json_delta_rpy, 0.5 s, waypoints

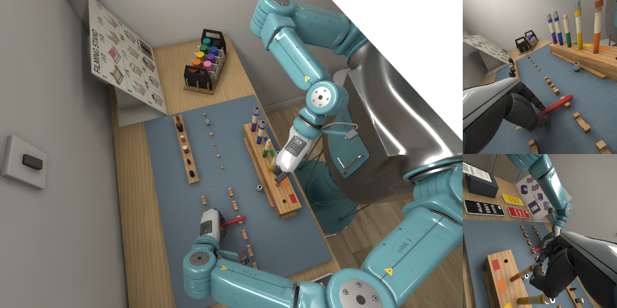R 393 108 167, 0 0 -100, 74 67 0, 0, tips 18 35 106, 19 56 108, 7 44 65. L 571 206 32, -30 -6 -95, -20 98 0, 1, tips 15 -35 125, 16 -59 126, 7 -43 74. Base. Camera 560 313 717, -5 -45 -89, -99 11 0

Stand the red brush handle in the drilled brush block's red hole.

{"right": {"position": {"x": -1.6, "y": -2.3, "z": -5.8}, "rotation": {"roll": 0.1, "pitch": 0.1, "yaw": -0.2}, "thumb": {"thumb_x": 0.3, "thumb_y": 3.6, "thumb_z": -1.3}, "index": {"index_x": 0.1, "index_y": -2.9, "index_z": -2.0}, "middle": {"middle_x": 0.0, "middle_y": 0.0, "middle_z": 0.3}}, "left": {"position": {"x": -0.1, "y": -0.6, "z": 0.8}, "rotation": {"roll": 0.0, "pitch": 0.0, "yaw": -0.2}, "grip": 0.00, "thumb": {"thumb_x": -0.1, "thumb_y": -7.6, "thumb_z": -2.4}, "index": {"index_x": 0.6, "index_y": 6.8, "index_z": -2.5}, "middle": {"middle_x": 0.0, "middle_y": 0.0, "middle_z": -2.5}}, "base": {"forward": 0.8, "left": -0.5, "turn_left": 0.0}}
